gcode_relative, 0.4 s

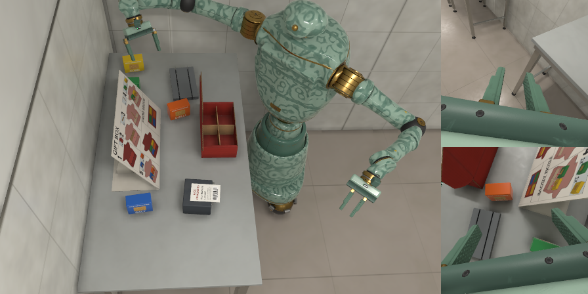R 476 -490 1129, 15 54 -83, 97 -25 1, 110. L 462 529 1045, 85 2 -53, 2 -100 0, 31. Base. Camera 1285 559 2352, -45 -34 -83, -66 75 5

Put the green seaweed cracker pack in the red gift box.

T1 G91 G1 X16.9 Y-66.9 Z-59.0 A6.6 B-1.7 C-15.2 S110.0
